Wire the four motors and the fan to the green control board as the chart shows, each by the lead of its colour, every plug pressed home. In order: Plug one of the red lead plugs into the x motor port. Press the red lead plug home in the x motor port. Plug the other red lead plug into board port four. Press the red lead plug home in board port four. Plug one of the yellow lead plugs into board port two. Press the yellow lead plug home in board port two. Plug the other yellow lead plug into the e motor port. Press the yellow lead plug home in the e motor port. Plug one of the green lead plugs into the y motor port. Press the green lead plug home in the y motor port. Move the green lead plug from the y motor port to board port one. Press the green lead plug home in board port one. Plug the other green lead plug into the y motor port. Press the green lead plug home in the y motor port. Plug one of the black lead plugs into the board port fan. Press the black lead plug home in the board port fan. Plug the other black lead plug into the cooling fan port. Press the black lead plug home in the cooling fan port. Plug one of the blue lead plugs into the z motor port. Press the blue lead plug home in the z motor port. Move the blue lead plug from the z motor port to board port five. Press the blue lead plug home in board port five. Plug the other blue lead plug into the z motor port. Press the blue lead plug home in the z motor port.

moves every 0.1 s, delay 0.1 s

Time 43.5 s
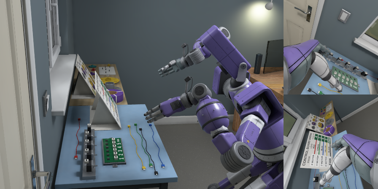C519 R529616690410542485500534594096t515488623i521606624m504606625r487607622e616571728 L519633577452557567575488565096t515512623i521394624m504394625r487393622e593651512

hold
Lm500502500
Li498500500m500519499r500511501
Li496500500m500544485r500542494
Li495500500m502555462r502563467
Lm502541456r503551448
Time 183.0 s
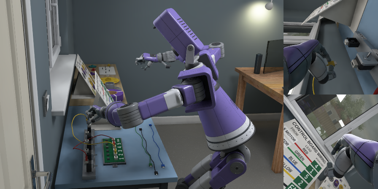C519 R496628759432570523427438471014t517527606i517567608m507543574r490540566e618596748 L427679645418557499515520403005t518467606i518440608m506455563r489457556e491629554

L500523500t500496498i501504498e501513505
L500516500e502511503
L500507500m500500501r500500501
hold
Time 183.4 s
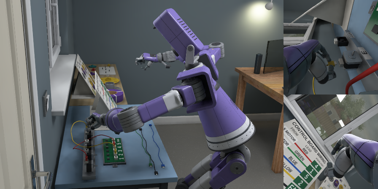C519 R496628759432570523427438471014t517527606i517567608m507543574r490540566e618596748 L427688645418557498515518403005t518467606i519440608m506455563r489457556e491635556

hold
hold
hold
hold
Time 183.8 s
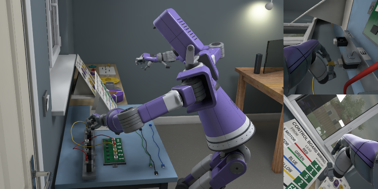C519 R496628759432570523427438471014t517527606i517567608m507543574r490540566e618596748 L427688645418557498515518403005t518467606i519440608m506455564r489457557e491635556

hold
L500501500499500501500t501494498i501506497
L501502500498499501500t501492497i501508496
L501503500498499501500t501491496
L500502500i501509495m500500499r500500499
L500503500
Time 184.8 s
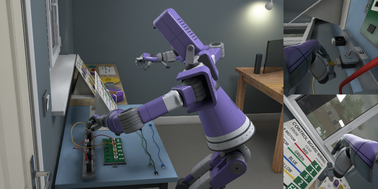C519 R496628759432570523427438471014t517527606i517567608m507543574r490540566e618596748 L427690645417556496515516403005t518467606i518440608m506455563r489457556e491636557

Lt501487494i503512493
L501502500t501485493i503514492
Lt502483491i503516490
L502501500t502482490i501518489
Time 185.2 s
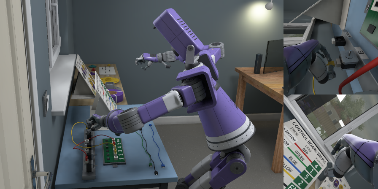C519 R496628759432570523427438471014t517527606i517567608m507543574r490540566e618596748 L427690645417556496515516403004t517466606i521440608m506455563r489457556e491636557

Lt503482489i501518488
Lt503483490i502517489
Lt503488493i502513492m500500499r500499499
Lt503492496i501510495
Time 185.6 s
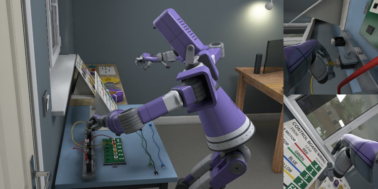C519 R496628759432570523427438471014t517527606i517567608m507543574r490540566e618596748 L428690645417556496515516403004t516466607i519440608m506455563r489457556e491636557

Lt503491496i500511494
Lt503489495i500512493
Lt502491496i501509495
Lt502490495i502510495m500500501r500500501
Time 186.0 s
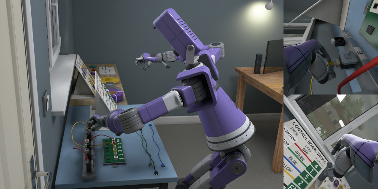C519 R496628759432570523427438471014t517527606i517567608m507543574r490540566e618596748 L428690645417556496515516403005t518467607i518440608m506455562r489456555e492636557

Lt502488494i502512493
L500501500500502500500t502486493i502513492
L500500500500504500500t502484492i502515491
L500501500t502483490i502516489
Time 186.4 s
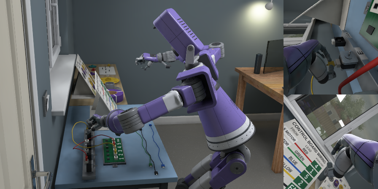C519 R496628759432570523427438471014t517527606i517567608m507543574r490540566e618596748 L428690645417556497515516402004t518467607i520440608m506455563r489456556e492636557

L500503500t503484491i503515491
L500505501t502488494i502511494m500500499r500500499
L500506501
L500507501t502486493i503513493
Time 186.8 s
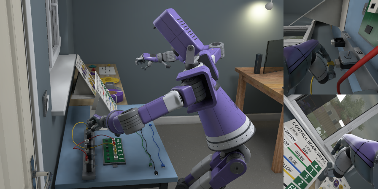C519 R496628759432570523427438471014t517527606i517567608m507543574r490540566e618596748 L428690645417556499512516402004t518467607i518440608m506455563r489456556e492637556

R499500500 L501507501t503484491i503515491r500501501
L501507501t504482490i503517489m500500501
Lt504481490i501518488
Lt505481490
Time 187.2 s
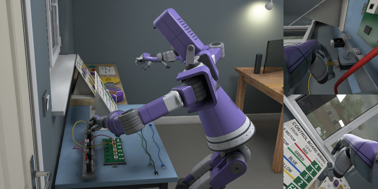C519 R496628759432570523427438471014t517527606i517567608m507543574r490540566e618596748 L428691645417556499512516402004t516466606i520440608m506455562r489457556e492637556

hold
hold
hold
hold
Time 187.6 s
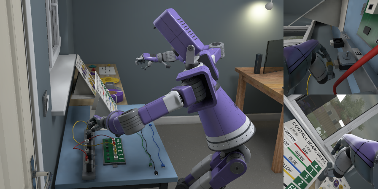C519 R496628759432570523427438471014t517527606i517567608m507543574r490540566e618596748 L428691645417556499512516402004t516466606i519440608m506455563r489457556e492637557

hold
L499505499504500500500t506480488i503519487
L499505498507500501500t506479488
L499505498506500501500i504520487
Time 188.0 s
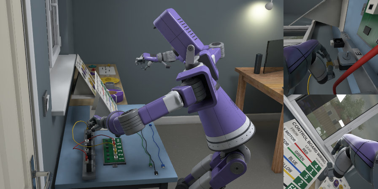C519 R496628759432570523427438471014t517527606i517567608m507543574r490540566e618596748 L428691645417556500512517402004t516466606i519440608m506455563r489457556e493638556

L499505499
L499505500497500499500
L499505501492500498500
L499505502490500498500
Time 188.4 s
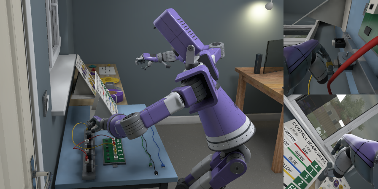C519 R496628759432570523427438471014t517527606i517567608m507543574r490540566e618596748 L428692645417555503512522403005t516467606i518440608m506455563r489457556e494641555

L500505502491500498500
L500505501496500499500
L500505500502500500500
L500505500504500500500
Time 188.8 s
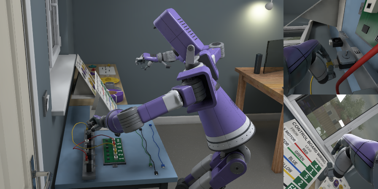C519 R496628759432570523427438471014t517527606i517567608m507543574r490540566e618596748 L428691645417556497512512401005t517467607i518440608m506455563r489457556e491636557

L500505500503500500500
hold
hold
L500505500504500501500
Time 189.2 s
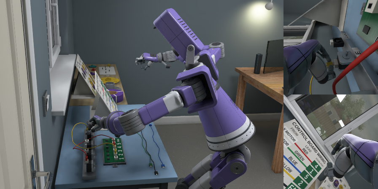C519 R496628759432570523427438471014t517527606i517567608m507543574r490540566e618596748 L428692645417556499512516402005t517467607i518440608m506455563r489457556e492638556

L500505500507500501500
L500505499507500501500
L500505500
L500505501497500499500
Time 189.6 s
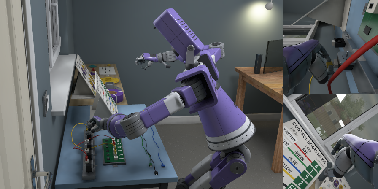C519 R496628759432570523427438471014t517527606i517567608m507543574r490540566e618596748 L428692645417555503512523403005t517467607i518440608m506455563r489457556e495642555

L500505502491500498500e489484508
L500505502489500498500
L500505502491500498500
L500506501497500498500
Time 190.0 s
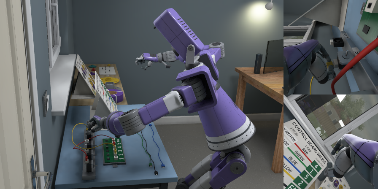C519 R496628759432570523427438471014t517527606i517567608m507543574r490540566e618596748 L428692645417555499512515402005t518467607i518440608m506455563r489457556e492637557

L500506500502500499500
L501506500504500500500
hold
L500506500501500500500
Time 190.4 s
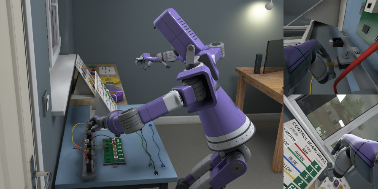C519 R496628759432570523427438471014t517527606i517567608m507543574r490540566e618596748 L428692645417556499512515402005t518467607i518440608m506455563r489457556e492637557

hold
hold
L500502500
L500498500
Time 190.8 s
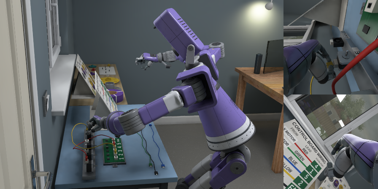C519 R496628759432570523427438471014t517527606i517567608m507543574r490540566e618596748 L428692645417556499512516402005t518467607i518440608m506455563r489457556e492638556

L500495501
L500493501t504479488i504517488
L500494500t503483491i503515491r500499499
Lt502487493i502511493m500500499
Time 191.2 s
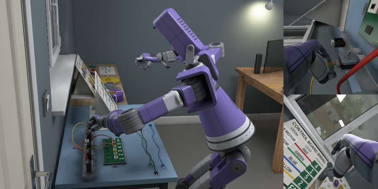C519 R496628759432570523427438471014t517527606i517567608m507543574r490540566e618596748 L428690645417556499512516402005t519467607i518441608m506455563r489457556e492636556

Lt502490495i502509495
hold
Li502509495
L500500501497502500500
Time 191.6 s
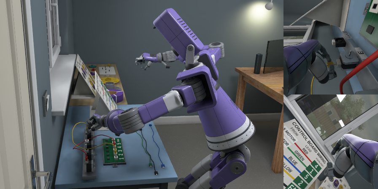C519 R496628759432570523427438471014t517527606i517567608m507543574r490540566e618596748 L428689645417556499512516402005t520467607i519441608m506455562r489456555e492636556

L499501501492504499500
L499500502488505498500
L499500502487505498500t501490495m500500501r500501501
L499500501491504499500t501488494i502511494
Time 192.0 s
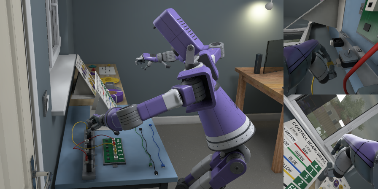C519 R496628759432570523427438471014t517527606i517567608m507543574r490540566e618596748 L428690645418557497508506400005t520467607i519441608m506455562r489456555e490631558

Lt501487493i502511493
L500501500499500499500t501490495i501508495
hold
hold
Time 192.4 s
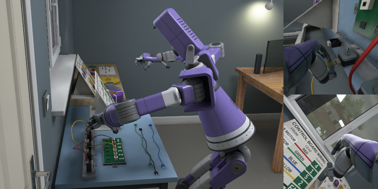C519 R496628759432570523427438471014t517527606i517567608m507543574r490540566e618596748 L427690645418557496504498400005t519467607i519441608m506455563r489457556e488627560

hold
L501500500501497501500
L502500500502494501500
L502502500
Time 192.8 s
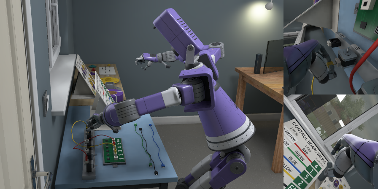C519 R496628759432570523427438471014t517527606i517567608m507543574r490540566e618596748 L427690645418557495505498400005t519467607i518440608m506455563r489457556e488628560

L500502500
L500503500
L500503500
hold
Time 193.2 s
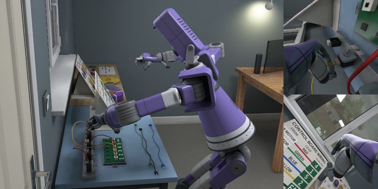C519 R496628759432570523427438471014t517527606i517567608m507543574r490540566e618596748 L428690645418556492510500400005t519467607i518440608m506455563r489457556e488629560

L500503500t500490495i501509495
Lt500488494i502511494e499499501
Lt501486493i503513493
Lt502484491i503515491
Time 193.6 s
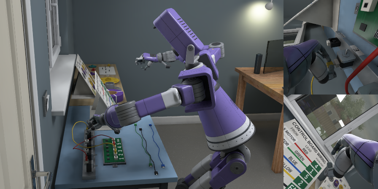C519 R496628759432570523427438471014t517527606i517567608m507543574r490540566e618596748 L428691645418556492510500400005t519467607i518440608m506455563r489457556e488630560

Lt502482490i503516490
Lt503481489i501518488
hold
hold
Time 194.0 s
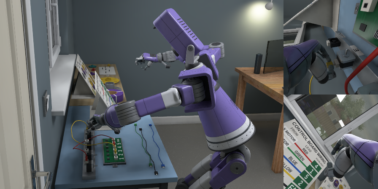C519 R496628759432570523427438471014t517527606i517567608m507543574r490540566e618596748 L428691645418557492510500400004t518467607i518440608m506455563r489457556e488629561

L500500499500497501500
L500500499500496500500
L499502499500497500500
L499504499
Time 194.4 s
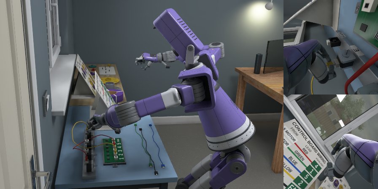C519 R496628759432570523427438471014t517527606i517567608m507543574r490540566e618596748 L428691645418556490513500401004t519467607i518440608m506455563r489457556e488630561

L499505499t502482490i504516490
L499506500t502481489i504518489
L500508500
hold
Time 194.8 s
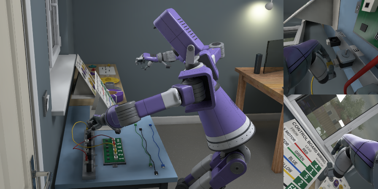C519 R496628759432570523427438471014t517527606i517567608m507543574r490540566e618596748 L428691645418556489514500401004t518467607i518440608m506455563r489457556e488631561

L501508499
hold
hold
hold
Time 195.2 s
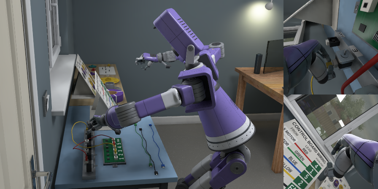C519 R496628759432570523427438471014t517527606i517567608m507543574r490540566e618596748 L428692645418556489514500401004t517466607i518440608m506455563r489457556e488631561

hold
hold
hold
L500503500t503486493i503514492
L501501500t501496498i501504498
